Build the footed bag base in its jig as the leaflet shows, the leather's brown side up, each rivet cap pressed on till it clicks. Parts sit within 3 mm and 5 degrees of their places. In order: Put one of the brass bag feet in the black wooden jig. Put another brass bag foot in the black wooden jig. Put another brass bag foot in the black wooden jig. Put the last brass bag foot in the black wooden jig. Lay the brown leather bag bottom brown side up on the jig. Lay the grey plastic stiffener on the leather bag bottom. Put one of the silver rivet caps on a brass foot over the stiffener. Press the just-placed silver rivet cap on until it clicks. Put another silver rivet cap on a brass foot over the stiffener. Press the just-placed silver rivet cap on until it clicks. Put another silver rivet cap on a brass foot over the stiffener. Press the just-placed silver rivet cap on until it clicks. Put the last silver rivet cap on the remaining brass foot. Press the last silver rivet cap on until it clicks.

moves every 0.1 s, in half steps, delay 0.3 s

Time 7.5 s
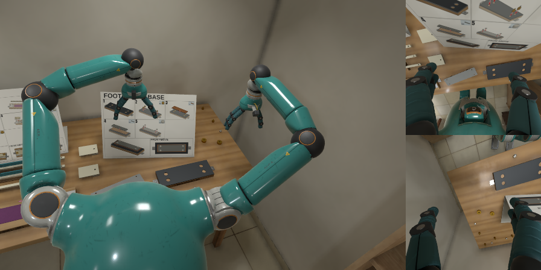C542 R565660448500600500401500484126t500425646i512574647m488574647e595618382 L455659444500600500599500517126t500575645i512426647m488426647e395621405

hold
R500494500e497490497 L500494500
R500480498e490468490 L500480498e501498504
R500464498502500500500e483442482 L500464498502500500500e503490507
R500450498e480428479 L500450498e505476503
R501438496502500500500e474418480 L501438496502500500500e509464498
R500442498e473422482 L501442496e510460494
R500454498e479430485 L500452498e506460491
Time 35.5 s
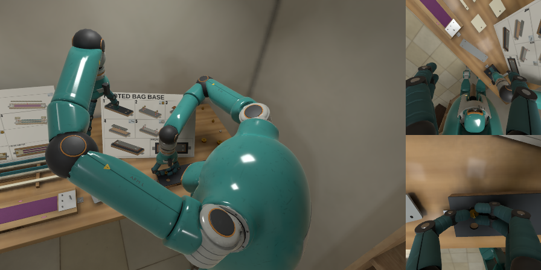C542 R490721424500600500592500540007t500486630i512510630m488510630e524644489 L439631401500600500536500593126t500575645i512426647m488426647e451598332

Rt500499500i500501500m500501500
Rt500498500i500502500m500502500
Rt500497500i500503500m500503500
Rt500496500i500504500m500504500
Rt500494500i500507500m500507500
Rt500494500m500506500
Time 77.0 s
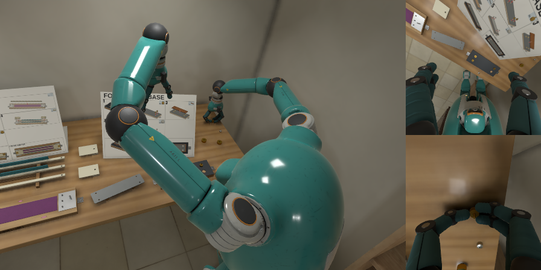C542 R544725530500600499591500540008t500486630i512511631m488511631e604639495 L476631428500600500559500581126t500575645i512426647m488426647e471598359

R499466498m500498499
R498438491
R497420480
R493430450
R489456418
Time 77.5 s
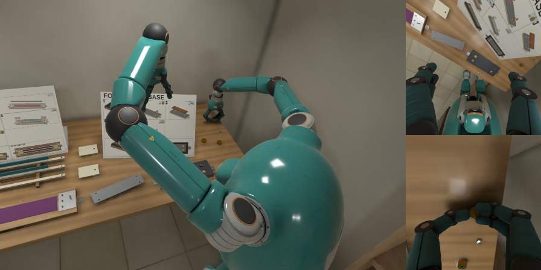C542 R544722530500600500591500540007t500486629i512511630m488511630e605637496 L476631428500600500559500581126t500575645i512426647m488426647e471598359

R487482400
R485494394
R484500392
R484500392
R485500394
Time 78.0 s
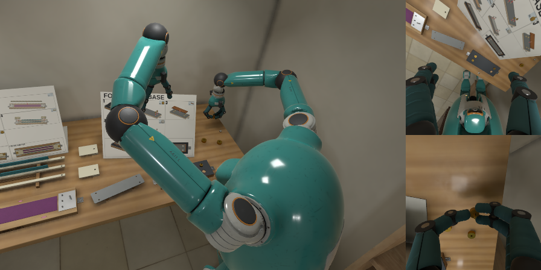C542 R542707511500600500591500540007t500487629i512511630m488511631e612628495 L476631428500600500559500581126t500575645i512426647m488426647e471598359

R484500392e478498501
R485500391
R487500392
R487502392
R485500394
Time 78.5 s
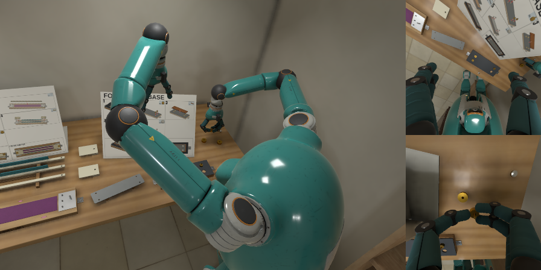C542 R539707485500600500591500540007t500487629i512511630m488511631e610628495 L476631428500600500559500581126t500575645i512426647m488426647e471598359

R485500394
R484500392e427518493
R485504394e420520487
R487512400497500500500e421528482
R491530422
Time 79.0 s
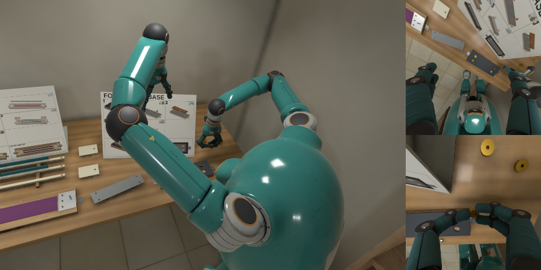C542 R535707457500600501591499541007t500487629i512511630m488511631e597632495 L476631428500600500559500581126t500575645i512426647m488426647e471598359

R494544449
R496542475
R498534491
R499522498
R502512499
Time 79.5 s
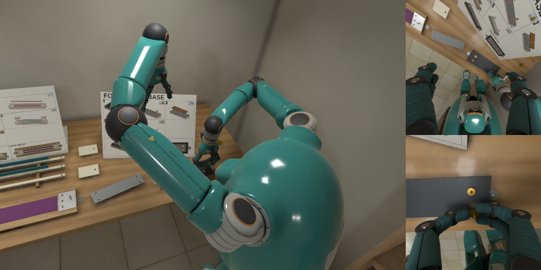C542 R533713434501600500591499541007t500487629i512511630m488511631e579640491 L476631428500600500559500581126t500575645i512426647m488426647e471598359

hold
hold
hold
hold
hold
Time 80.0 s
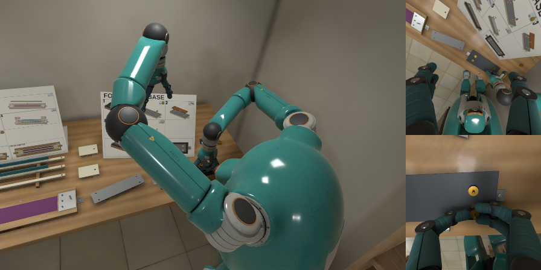C542 R532718433500600499591500540007t500487629i512511630m488511631e578644490 L476631428500600500559500581126t500575645i512426647m488426647e471598359

R500502503
R500506503
R500510503
R500510500
R500508500
R500508500
R500510500
R500510500
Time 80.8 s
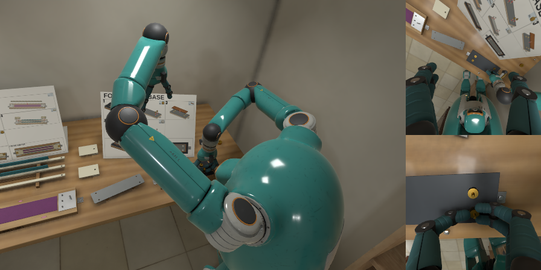C542 R532720433501600499591500540007t500487629i512511630m488511631e578645490 L476631428500600500559500581126t500575645i512426647m488426647e471598359

R500500500
hold
hold
hold
hold
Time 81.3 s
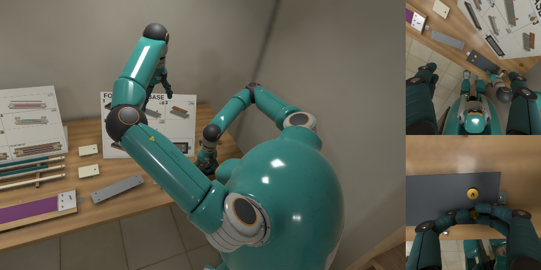C542 R532721433501600499591500540007t500487629i512511630m488511630e578646490 L476631428500600500559500581126t500575645i512426647m488426647e471598359

hold
Rt500501500
Ri500499500m500499500
Rt500499500i500501500m500501500
Rt500498500i500502500m500502500
Rt500496500i500504500m500504500
R500500500t500495500i500505500m500505500
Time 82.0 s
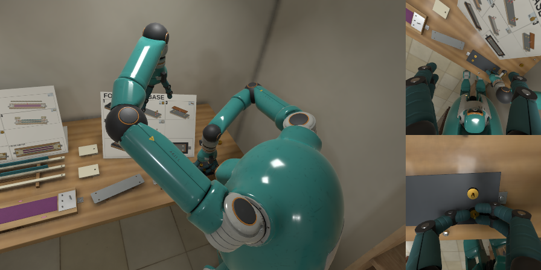C542 R532721433500600499591500540007t500486629i512511630m488511631e578645490 L476631428500600500559500581126t500575645i512426647m488426647e471598359

Rt500494500i500507500m500507500
Rt500495500i500505500m500505500
Rt500498500
Rt500501500
Rt500501500
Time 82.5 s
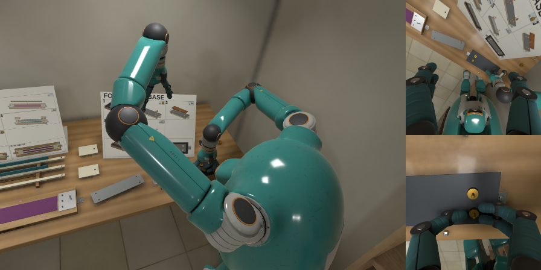C542 R532721433500600499591500540020t500480629i512517630m488517630e578645490 L476631428500600500559500581126t500575645i512426647m488426647e471598359

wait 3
R500486500
R500468503
R500444507
R504424515
R509414528501502502500
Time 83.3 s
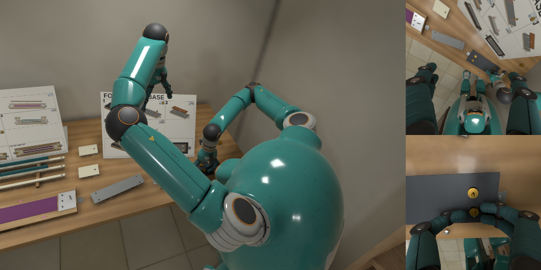C542 R532719433500600499591500540022t500480629i512519630m488519631e578645490 L476631428500600500559500581126t500575645i512426647m488426647e471598359

R511414542
R513422550
R512432553
R510450543
R508468527
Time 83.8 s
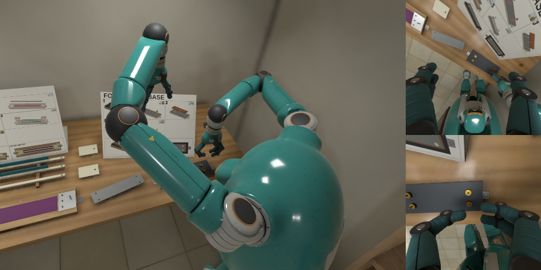C542 R535697442499600500592501540022t500480629i512519630m488519631e588629494 L476631428500600500559500581126t500575645i512426647m488426647e471598359

R504486512502500499500
hold
hold
B501500501
B505502510
